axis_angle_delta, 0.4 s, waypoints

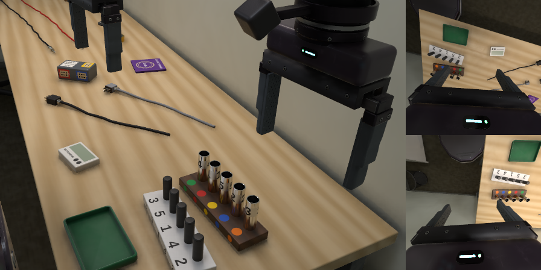R 438 69 284, 0 0 -100, 0 100 0, 110. L 369 435 287, 0 0 -100, 0 100 0, 110. Camera 129 -149 510, 53 67 -52, 80 -60 4

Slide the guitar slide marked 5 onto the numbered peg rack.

right position: 0.0 0.0 0.0; rotation: 0.56 -0.67 0.49 0.1
left position: 3.6 -3.5 -2.7; rotation: -0.01 0.01 -1.00 14.2; gripper: 8.6
